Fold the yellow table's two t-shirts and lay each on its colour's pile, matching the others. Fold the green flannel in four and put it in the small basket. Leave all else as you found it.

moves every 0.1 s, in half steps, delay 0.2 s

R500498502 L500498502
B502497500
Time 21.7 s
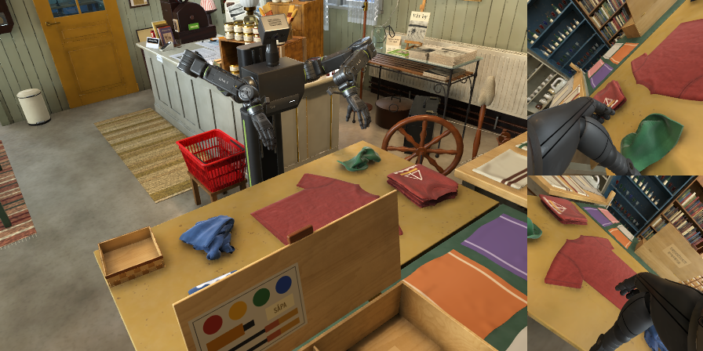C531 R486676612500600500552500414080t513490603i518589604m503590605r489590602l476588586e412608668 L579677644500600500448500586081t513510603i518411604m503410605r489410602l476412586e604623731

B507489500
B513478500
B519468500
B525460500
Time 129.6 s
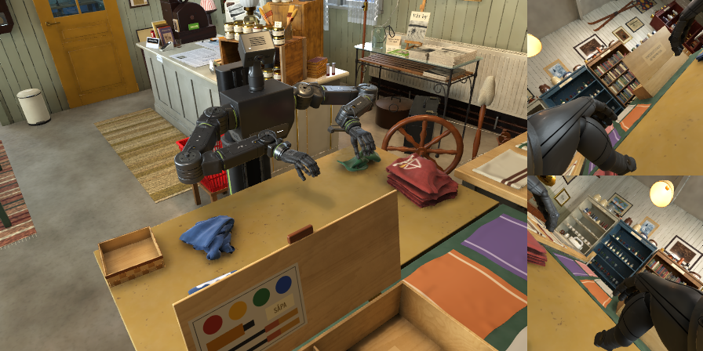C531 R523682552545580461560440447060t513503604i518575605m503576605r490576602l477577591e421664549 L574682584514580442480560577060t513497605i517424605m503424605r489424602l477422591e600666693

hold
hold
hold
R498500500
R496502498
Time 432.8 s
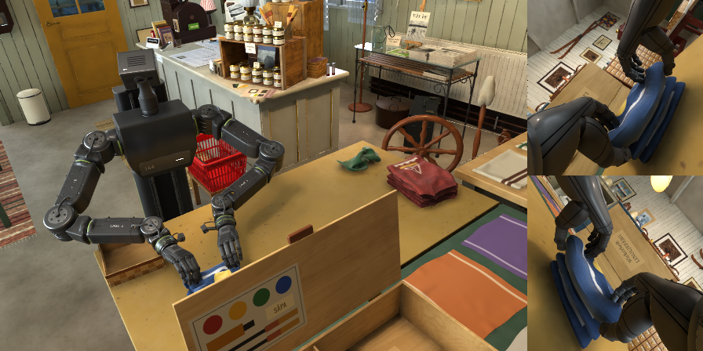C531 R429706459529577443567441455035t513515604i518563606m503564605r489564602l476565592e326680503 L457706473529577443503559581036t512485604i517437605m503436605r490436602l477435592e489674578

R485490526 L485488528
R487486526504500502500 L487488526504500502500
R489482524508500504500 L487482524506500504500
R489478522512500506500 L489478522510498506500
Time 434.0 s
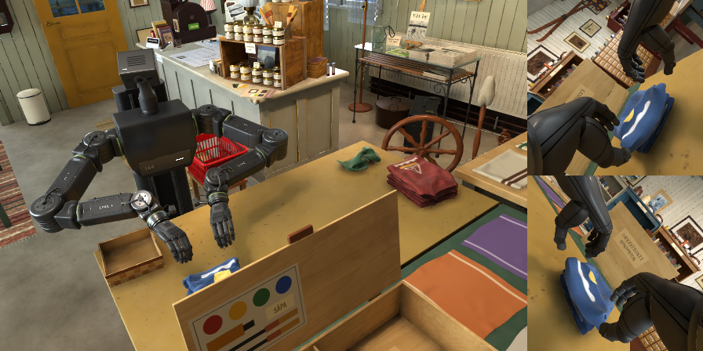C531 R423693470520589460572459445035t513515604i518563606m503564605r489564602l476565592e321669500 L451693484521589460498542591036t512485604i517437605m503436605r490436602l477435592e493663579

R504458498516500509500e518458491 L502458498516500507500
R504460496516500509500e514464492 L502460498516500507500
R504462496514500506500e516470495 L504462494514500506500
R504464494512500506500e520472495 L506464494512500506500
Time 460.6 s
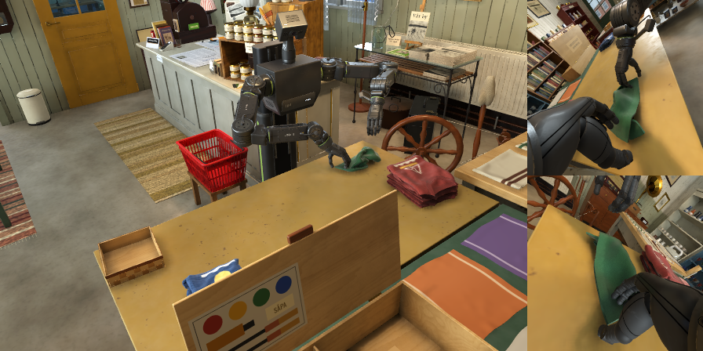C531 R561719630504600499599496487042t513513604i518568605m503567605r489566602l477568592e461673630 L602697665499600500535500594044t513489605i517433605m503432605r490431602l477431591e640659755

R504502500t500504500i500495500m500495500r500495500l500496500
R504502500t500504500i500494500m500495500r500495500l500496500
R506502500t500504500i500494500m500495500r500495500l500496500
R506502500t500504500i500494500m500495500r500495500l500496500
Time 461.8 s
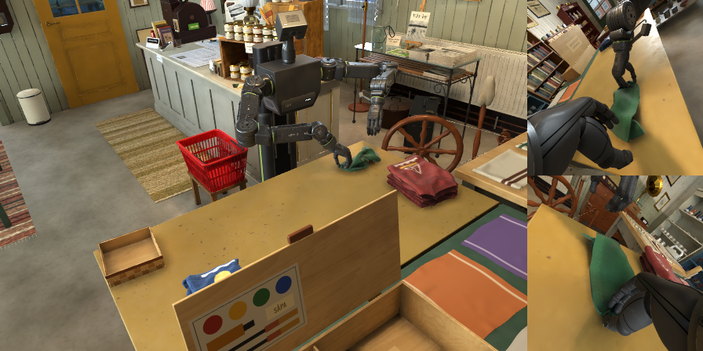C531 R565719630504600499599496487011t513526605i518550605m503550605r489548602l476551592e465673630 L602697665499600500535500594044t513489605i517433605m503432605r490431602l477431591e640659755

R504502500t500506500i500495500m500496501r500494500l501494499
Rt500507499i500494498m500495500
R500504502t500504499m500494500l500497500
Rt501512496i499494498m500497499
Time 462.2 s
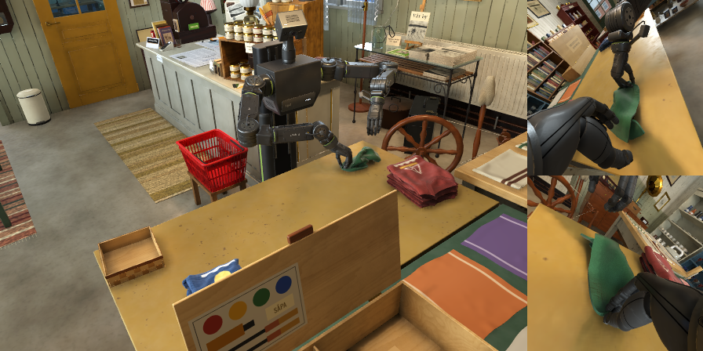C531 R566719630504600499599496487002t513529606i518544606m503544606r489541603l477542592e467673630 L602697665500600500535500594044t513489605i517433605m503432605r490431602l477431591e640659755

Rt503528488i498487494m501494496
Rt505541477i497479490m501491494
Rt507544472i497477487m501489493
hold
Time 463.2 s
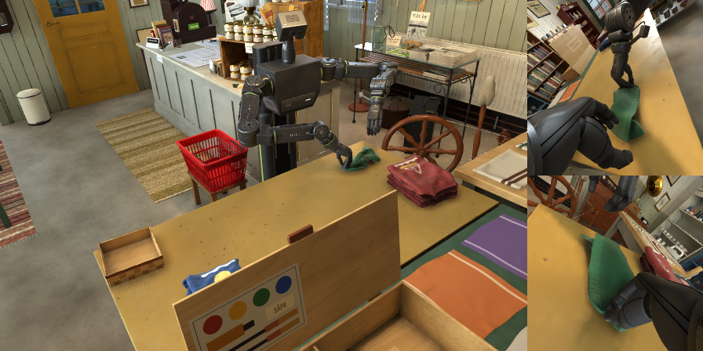C531 R566719630504600499599496487000t513533605i518543606m504542605r489539602l477539592e467673630 L602697665499600500535500594044t513489605i517433605m503432605r490431602l477431591e640659755

R500482502
R502472502
R502464504
R502458504
R502456504e506476494
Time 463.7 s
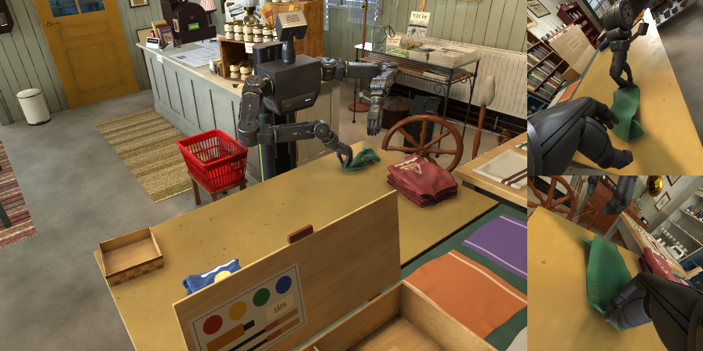C531 R567717630504600500599496487000t513533605i518543606m504542605r489539602l477539592e467672630 L602697665499600500535500594044t513489605i517433605m503432605r490431602l477431591e640659755

R504454504e506476494
R504454504e508476494
R504456504e506478494
R502460504
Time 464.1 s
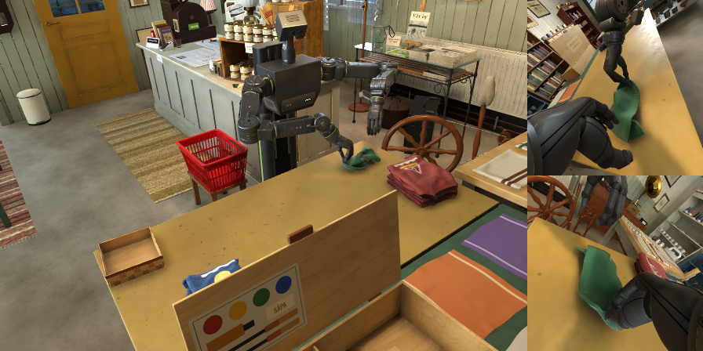C531 R567709630504600499599496487000t513533605i518543606m504542605r489539602l477539592e468668629 L602697665499600500535500594044t513489605i517433605m503432605r490431602l477431591e640659755

R502464504
R502468504
hold
R498490502
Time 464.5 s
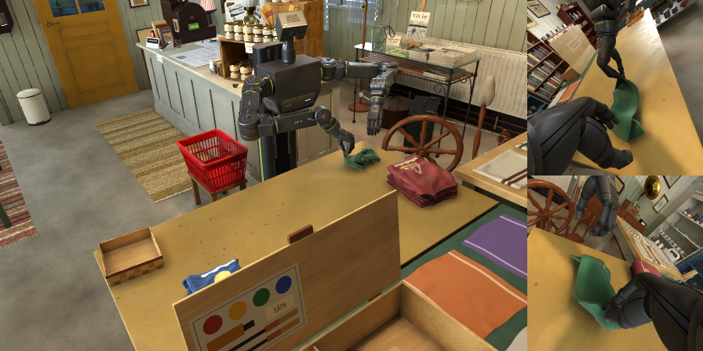C531 R568703631504600499599496487000t513533605i518543606m504542605r489539602l477539592e469665628 L602697665499600500535500594044t513489605i517433605m503432605r490431602l477431591e640659755

hold
R498498502
hold
R500496502
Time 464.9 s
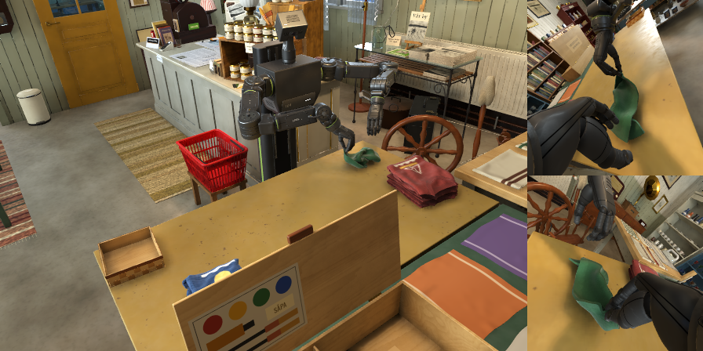C531 R568699631504600499599496487000t513533605i518543606m504542605r489539602l477539592e469664627 L602697665499600500535500594044t513489605i517433605m503432605r490431602l477431591e640659755

R502486500500500498500 L502496504498500500500
R504474500500500496500 L504494506
R504464500 L506492508496500500500
R504460500498500496500 L506490508496500500500
R504458498498500494500 L508490510496500502500
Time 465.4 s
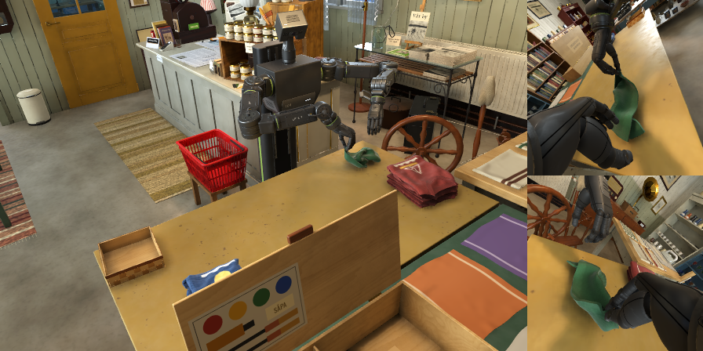C531 R569697631505600500599495487000t513533605i518543606m504542605r489539602l477539592e470663627 L602696666499600499535501594044t513489605i517433605m503432605r490431602l477431591e640659756

R504456498 L508488510496500502500
R504454498500500494500 L508486510496500502500
R504450498498500494500 L506486510496500502500
R504448496498502494500 L506484508494500502500
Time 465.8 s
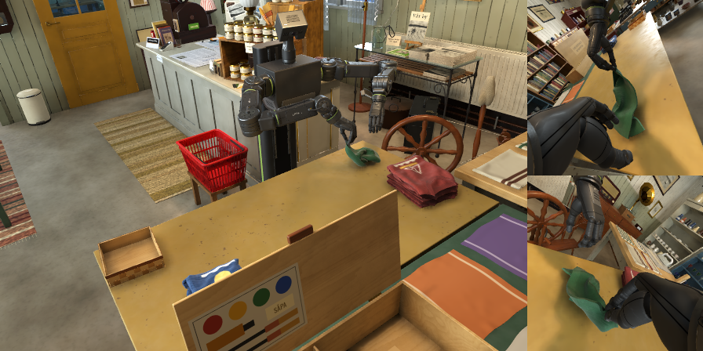C531 R570689630508600499599492487000t513533605i518543606m504542605r489539602l477539592e470660627 L604695667498600497535504594044t513489605i517433605m503432605r490431602l477431591e640658759

R502444496498500494500 L506484510494500502500
R502442496500500494500 L508482510494500502500
R502440496500500492500 L508480510494500502500
R502438494498502492500 L506478510494500502500
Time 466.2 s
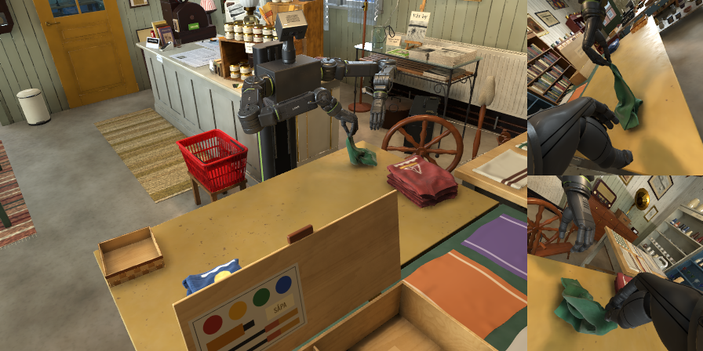C531 R571680629511599498599488487000t513533605i518543606m504542605r489539602l477539592e471657627 L605692669497600493535507593044t513489605i517433605m503432605r490431602l477431591e640657762

R500438494498502490500e500470498 L504476510492500502500
R498438492498504490500e498474498 L504476510492500502500e497490518
R498438492498506490500e498474500 L504474510490500504500e497486522
R496438492498506490500 L504472510490500504500
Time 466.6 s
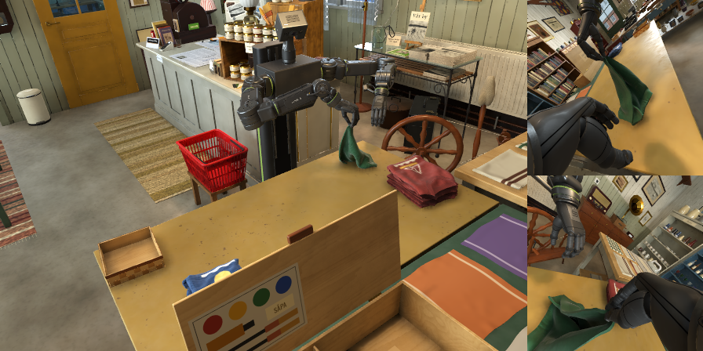C531 R572669628516599497598483487000t513533605i518543606m504542605r489539602l477539592e471653626 L607688670496599489535512593044t513489605i517433605m503432605r490431602l477431591e640656766

R494438492498504490500 L504472510490500504500
R492440490498504490500 L504472510492500504500
R492442490498504490500 L502472508492500504500
R492446490498504492500 L502472508492500504500
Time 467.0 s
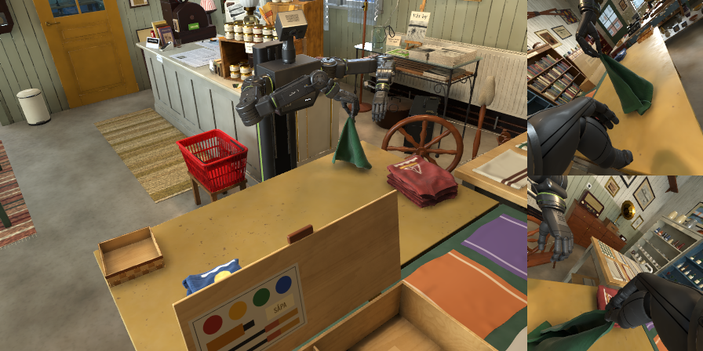C531 R572659627522598496596478484000t513533605i518543606m504542605r489539602l477539592e470648626 L607684671494598484535517592044t513489605i517433605m503432605r490431602l477431591e639654771

R492448490498504492500 L500472508492500502500
R490452490498504492500 L500472508492500502500
R490456490498504492500 L500474508494500502500
R490458490498504492500 L500476506494500504500
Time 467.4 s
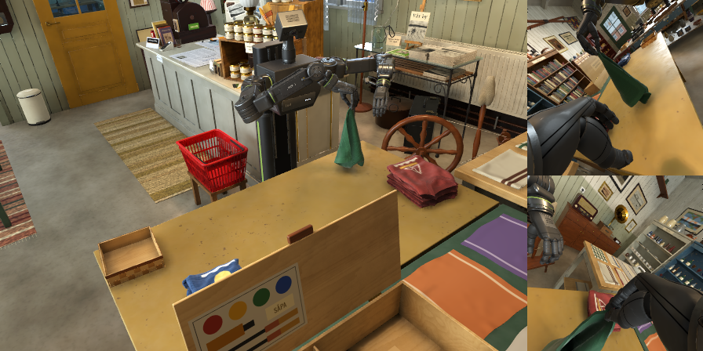C531 R571648624527596494594472482000t513533605i518543606m504542605r489539602l477539592e470645627 L608679673492597478534523591044t513489605i517433605m503432605r490431602l477431591e638653774

R490458492498504492500 L500476506494500502500
R490460492498504494500 L498476506494500502500
R490464492498504494500 L498478506494500502500
R492476496 L498484504
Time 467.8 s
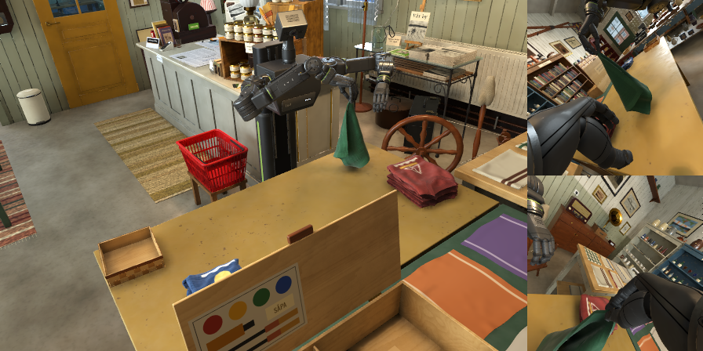C531 R570642623531595493593468480000t513533605i518543606m504542605r489539602l477539592e469643627 L608675673491596475534527590044t513489605i517433605m503432605r490431602l477431591e638652776

hold
R498496500
R498498500
hold
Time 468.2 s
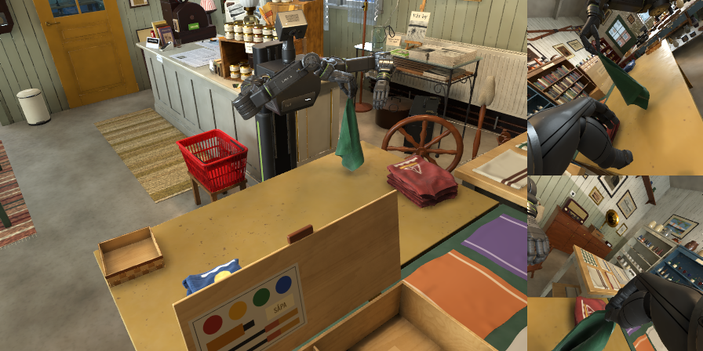C531 R569637621533594492591466479000t513533605i518543606m504542605r489539602l477539592e468642627 L608672674490596472533530590044t513489605i517433605m503432605r490431602l477431591e637652778

hold
hold
hold
L496500500
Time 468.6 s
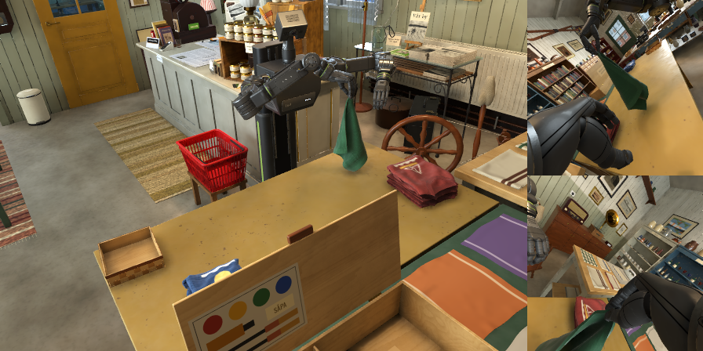C531 R569637621533594492591466479000t513533605i518543606m504542605r489539602l477539592e469641627 L608672674490596472533530589044t513489605i517433605m503432605r490431602l477431591e637652778

hold
hold
hold
L498498502
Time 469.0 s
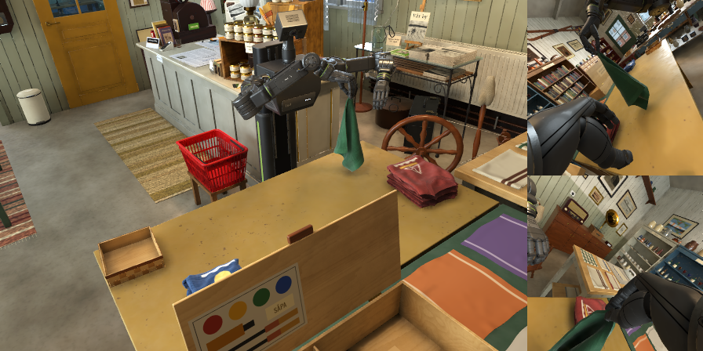C531 R569637621533594492591466479000t513533605i518543606m504542605r489539602l477539592e469641627 L608672674490596472533530590044t513489605i517433605m503432605r490431602l477431591e637652777

hold
hold
hold
hold
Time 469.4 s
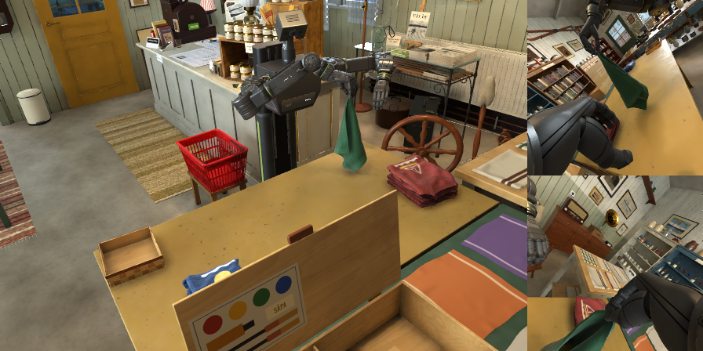C531 R569637621533594492591466479000t513533605i518543606m504542605r489539602l477539592e469642627 L608672674490596472533530590044t513489605i517433605m503432605r490431602l477431591e637652777

hold
hold
hold
hold
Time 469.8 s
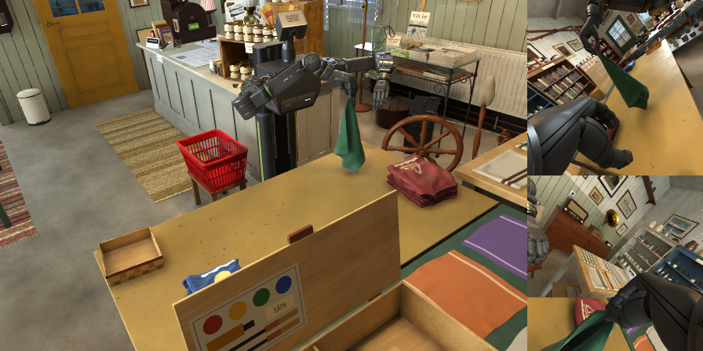C531 R569637621533594492591466479000t513533605i518543606m504542605r489539602l477539592e469642627 L608672674490596472533530590044t513489605i517433605m503432605r490431602l477431591e637652777

hold
hold
hold
hold
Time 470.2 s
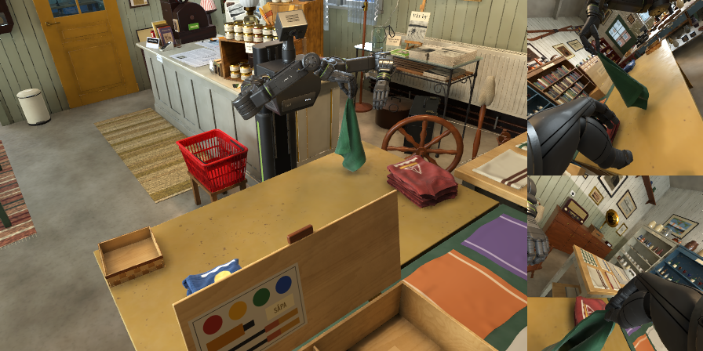C531 R569637621533594492591466479000t513533605i518543606m504542605r489539602l477539592e469642627 L608672674490596472533530590044t513489605i517433605m503432605r490431602l477431591e637652777

hold
hold
hold
hold
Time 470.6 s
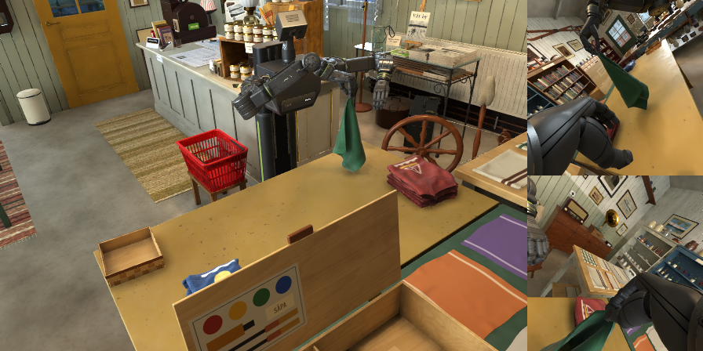C531 R569637621533594492591466479000t513533605i518543606m504542605r489539602l477539592e469642627 L608672674490596472533530590044t513489605i517433605m503432605r490431602l477431591e637652777

hold
hold
hold
hold
